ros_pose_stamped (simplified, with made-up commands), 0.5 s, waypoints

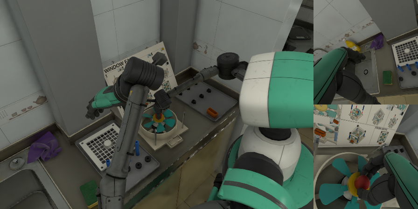R 506 -219 874, 1 1 -100, 47 -88 -1, 24, tips 14 26 124, 24 66 125, 6 66 125, -10 43 56, -22 42 51. L 424 172 1247, 0 0 -100, -100 0 0, 96, tips 15 12 123, 21 -106 124, 4 -106 125, -13 -107 122, -28 -104 102. Base. Camera 110 507 1719, 36 -64 -69, -87 -49 1
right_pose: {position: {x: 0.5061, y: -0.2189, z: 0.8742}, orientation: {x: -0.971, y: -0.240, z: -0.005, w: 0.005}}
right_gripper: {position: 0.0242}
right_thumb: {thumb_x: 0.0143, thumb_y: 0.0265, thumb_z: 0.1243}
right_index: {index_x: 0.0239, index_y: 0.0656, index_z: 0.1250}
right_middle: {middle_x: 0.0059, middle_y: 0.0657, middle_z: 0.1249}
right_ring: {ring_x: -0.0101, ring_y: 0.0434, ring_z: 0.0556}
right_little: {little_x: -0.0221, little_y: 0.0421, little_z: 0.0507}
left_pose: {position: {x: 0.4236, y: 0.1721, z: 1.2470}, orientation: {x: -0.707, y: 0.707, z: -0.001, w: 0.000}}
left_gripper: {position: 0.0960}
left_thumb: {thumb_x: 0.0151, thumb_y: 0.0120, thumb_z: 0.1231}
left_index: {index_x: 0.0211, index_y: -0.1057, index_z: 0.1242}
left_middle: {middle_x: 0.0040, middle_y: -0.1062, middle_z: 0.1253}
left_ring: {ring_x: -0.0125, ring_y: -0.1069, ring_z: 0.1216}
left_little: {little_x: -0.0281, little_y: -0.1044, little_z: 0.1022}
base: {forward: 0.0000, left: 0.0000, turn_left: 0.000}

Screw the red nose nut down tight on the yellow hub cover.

right_pose: {position: {x: 0.5066, y: -0.2189, z: 0.8741}, orientation: {x: -0.961, y: -0.277, z: -0.002, w: 0.005}}
right_gripper: {position: 0.0299}
right_thumb: {thumb_x: 0.0135, thumb_y: 0.0232, thumb_z: 0.1246}
right_index: {index_x: 0.0238, index_y: 0.0687, index_z: 0.1254}
right_middle: {middle_x: 0.0058, middle_y: 0.0688, middle_z: 0.1254}
right_ring: {ring_x: -0.0104, ring_y: 0.0428, ring_z: 0.0556}
right_little: {little_x: -0.0215, little_y: 0.0417, little_z: 0.0511}
left_pose: {position: {x: 0.4239, y: 0.1724, z: 1.2468}, orientation: {x: -0.707, y: 0.707, z: -0.001, w: 0.000}}
base: {forward: 0.0001, left: 0.0000, turn_left: 0.000}
